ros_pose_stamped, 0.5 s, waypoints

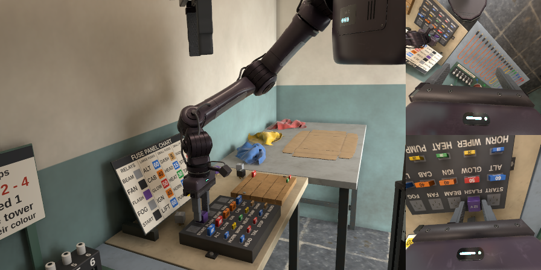R 475 -188 61, 0 0 -100, 60 80 0, 39. L 499 116 515, 0 0 -100, 0 100 0, 110. Base. Camera 578 645 498, -14 -96 -24, -99 16 -5
right_pose: {position: {x: 0.4746, y: -0.1881, z: 0.0608}, orientation: {x: 0.319, y: 0.948, z: 0.000, w: 0.000}}
right_gripper: {position: 0.0386}
left_pose: {position: {x: 0.4988, y: 0.1157, z: 0.5154}, orientation: {x: 0.000, y: -1.000, z: -0.001, w: 0.001}}
left_gripper: {position: 0.1100}
base: {forward: 0.0000, left: 0.0000, turn_left: 0.000}

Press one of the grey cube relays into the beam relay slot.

right_pose: {position: {x: 0.5051, y: -0.2198, z: 0.0924}, orientation: {x: 0.240, y: 0.971, z: 0.000, w: 0.000}}
right_gripper: {position: 0.0416}
left_pose: {position: {x: 0.4988, y: 0.1160, z: 0.5151}, orientation: {x: 0.000, y: -1.000, z: -0.001, w: 0.002}}
base: {forward: 0.0001, left: 0.0000, turn_left: 0.000}
